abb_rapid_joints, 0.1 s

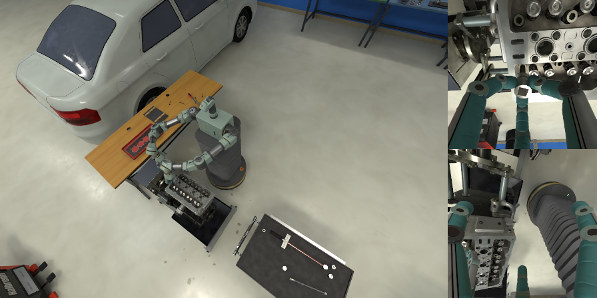R joints 78 40 -65 91 144 -140 -61, 511 -236 1032, -13 8 -99, -96 24 14, 142, tips 0 -82 147, 71 41 147, -71 41 147. L joints 91 -8 -98 51 115 -94 25, 615 -89 977, 17 0 -98, -44 89 -8, 16, tips 0 17 145, 13 -9 144, -14 -8 145. Torso joints 412. Base. Camera 743 726 2515, -36 -34 -87, -57 82 -9
T_ROB_R: MoveAbsJ [78.4,40.0,-64.9,91.4,143.6,-139.6,-61.2], vmax, fine, tool0;
T_ROB_R: g_MoveTo 142.1;
T_ROB_R: Set_thumb [0.0,-82.0,146.7];
T_ROB_R: Set_index [71.0,40.7,146.9];
T_ROB_R: Set_middle [-71.3,41.2,146.8];
T_ROB_L: MoveAbsJ [90.8,-8.3,-98.0,50.5,115.2,-94.2,24.8], vmax, fine, tool0;
T_ROB_L: g_MoveTo 16.1;
T_ROB_L: Set_thumb [0.0,16.8,145.1];
T_ROB_L: Set_index [12.9,-8.7,144.5];
T_ROB_L: Set_middle [-13.6,-8.0,144.9];
Set_torso [412.5];
Set_base [0.0,0.0,0.0];

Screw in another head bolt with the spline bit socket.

T_ROB_R: MoveAbsJ [78.7,40.1,-65.0,91.4,143.8,-139.7,-61.1], vmax, fine, tool0;
T_ROB_R: Set_index [70.5,40.6,146.9];
T_ROB_R: Set_middle [-70.8,40.9,146.8];
T_ROB_L: MoveAbsJ [90.0,-8.4,-95.6,50.4,113.9,-96.6,-8.3], vmax, fine, tool0;
T_ROB_L: g_MoveTo 1.1;
T_ROB_L: Set_thumb [0.0,-7.8,130.6];
T_ROB_L: Set_index [-11.6,10.3,124.4];
T_ROB_L: Set_middle [12.5,11.0,123.9];
Set_torso [411.3];
Set_base [-0.1,-0.1,0.0];
